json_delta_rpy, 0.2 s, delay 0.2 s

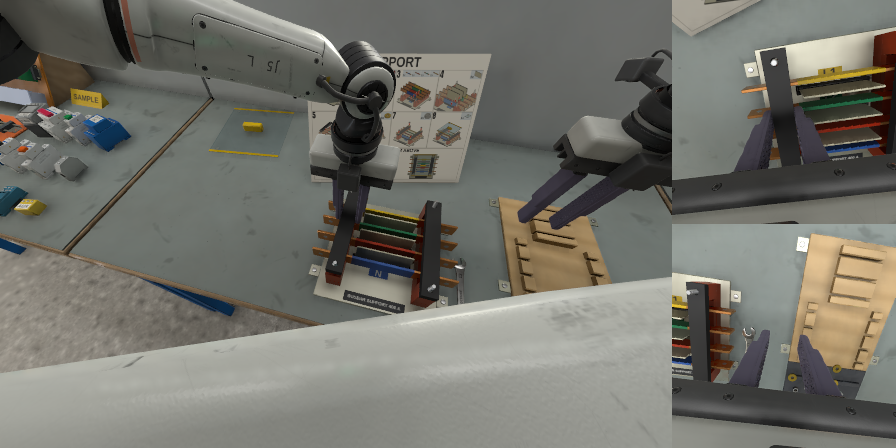R 309 -391 140, 0 0 -100, -38 -92 0, 41. L 404 -74 77, 0 0 -100, -39 -92 0, 30. Base. Camera 138 -10 473, 52 -7 -85, -14 -99 0

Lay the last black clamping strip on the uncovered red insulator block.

{"left": {"position": {"x": 0.2, "y": 0.1, "z": -4.4}, "grip": 0.00}}
